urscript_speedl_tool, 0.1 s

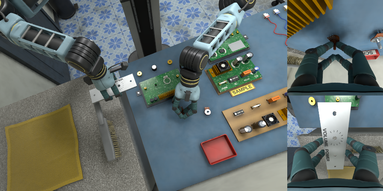R -197 538 224, 0 100 0, 34 0 -94, 50, tips 18 -34 131, 19 33 131, -19 33 131, -19 -34 131. L 63 621 141, -13 81 -57, 98 2 -19, 4, tips 19 9 131, 19 -11 132, -19 -4 130, -19 7 130. Base. Camera 660, -14 93 33, 99 14 0

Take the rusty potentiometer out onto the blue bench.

speedl(in_tool([0.000, 0.000, 0.000, 0.00, 0.00, 0.00]), a=5) # right
rq_move(174) # right
set_thumb([0.000, 0.000, 0.000]) # right
set_index([0.000, 0.000, 0.000]) # right
set_middle([0.000, 0.000, 0.000]) # right
set_ring([0.000, 0.000, 0.000]) # right
speedl(in_tool([0.000, 0.000, 0.000, 0.00, 0.00, 0.00]), a=5) # left
rq_move(255) # left
set_thumb([0.000, 0.090, 0.020]) # left
set_index([0.000, -0.110, 0.030]) # left
set_middle([0.000, -0.110, 0.040]) # left
set_ring([0.000, 0.100, 0.030]) # left
set_base([0.000, 0.000, 0.00])
